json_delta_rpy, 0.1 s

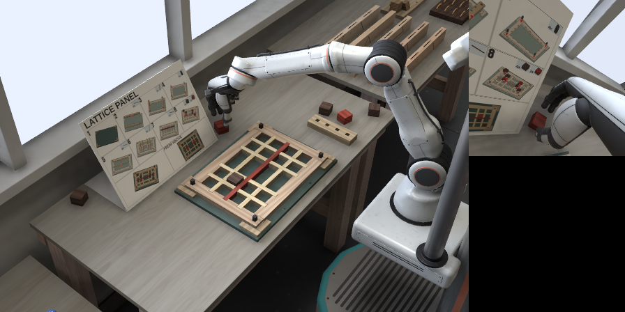R 735 141 52, 0 -1 -100, 90 -44 1, 49, tips 21 31 177, 33 101 178, 8 101 178, -14 57 94, -30 56 84. Base. Camera -312 1368 1318, 47 -58 -67, -78 -63 0

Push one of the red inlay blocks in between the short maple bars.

{"arm": {"position": {"x": 0.8, "y": 0.3, "z": -6.9}, "rotation": {"roll": -0.1, "pitch": 0.1, "yaw": -0.1}}}
